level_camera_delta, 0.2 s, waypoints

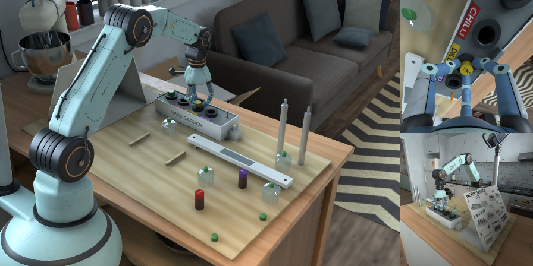R -10 797 1436, 1 100 2, 65 -2 76, 28, tips 0 -21 146, 19 11 147, -19 11 146. Base. Camera 889, 0 54 84, 100 0 0

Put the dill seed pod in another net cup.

R500500500500500500504t500498500i501501500m499501500 B500500500
